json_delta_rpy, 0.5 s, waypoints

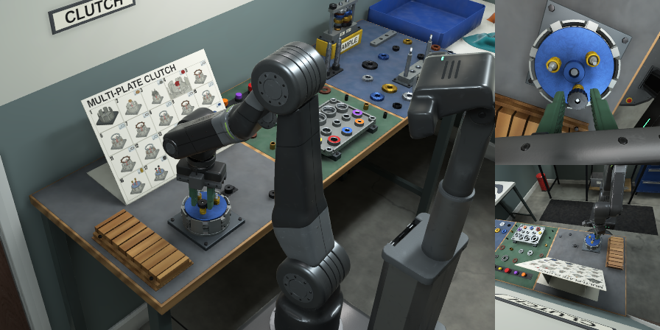R 423 -23 961, 0 0 -100, -89 -46 0, 31. Base. Camera -395 713 1945, 53 -58 -62, -73 -69 2

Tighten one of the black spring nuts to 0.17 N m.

{"arm": {"position": {"x": 0.1, "y": 0.1, "z": 0.2}, "rotation": {"roll": 0.0, "pitch": 0.0, "yaw": 67.5}}, "base": {"forward": 0.0, "left": -0.1, "turn_left": 0.0}}
